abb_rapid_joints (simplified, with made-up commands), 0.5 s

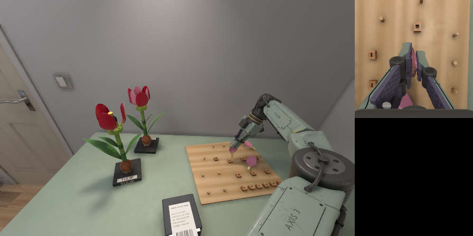R joints 47 103 -100 52 -48 99 75, 810 -138 122, -18 41 -89, 93 37 -2, 6. Torso joints 618. Base. Head 14 31. Camera 243 22 590, 83 21 -52, 24 -97 0
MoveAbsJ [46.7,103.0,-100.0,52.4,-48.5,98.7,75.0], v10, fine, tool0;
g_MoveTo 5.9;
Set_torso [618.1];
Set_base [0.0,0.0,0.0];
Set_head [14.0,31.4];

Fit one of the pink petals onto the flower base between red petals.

MoveAbsJ [47.0,107.0,-97.6,56.0,-46.4,99.6,79.1], v150, fine, tool0;
g_MoveTo 6.8;
Set_head [13.8,31.5];
